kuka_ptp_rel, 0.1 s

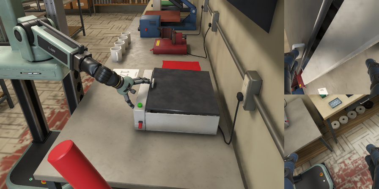R joints -1 113 112 38 -98 43, 578 -9 414, 16 61 -77, 88 -45 -17, 126, tips 0 -75 146, 12 74 147, -12 74 147. L joints 63 73 15 -51 -66 88, 114 669 104, -52 53 -67, 43 -51 -74, 126, tips 0 75 145, 12 -71 148, -12 -74 147. Torso joints 661. Camera 1054 824 692, -84 -13 -53, -13 99 -3

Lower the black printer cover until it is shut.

L: PTP_REL {A1 0.05, A2 -0.24, A3 -0.6, A4 0.03, A5 0.42, A6 0.38}
L: GRIP(125.8)
